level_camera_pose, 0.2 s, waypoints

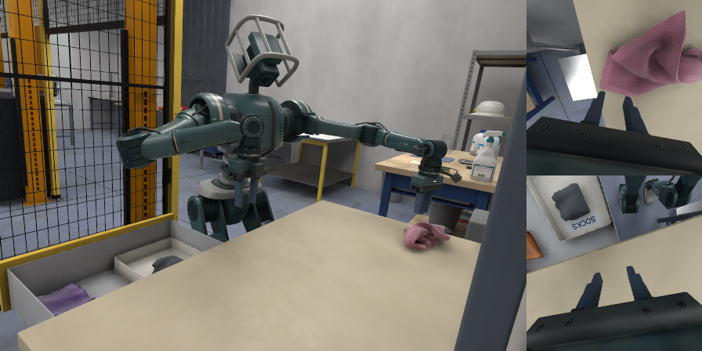R -25 291 885, 0 100 -1, 67 0 74, 44. L 571 336 1076, 0 100 0, -86 0 -51, 33. Base. Camera 568, 2 24 97, 100 -8 0
R494573471500600499567500574044 L643584519500600500414500449033 B500500500

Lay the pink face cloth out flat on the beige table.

R498573474500600499561500580044 L644585519500600500414500449033
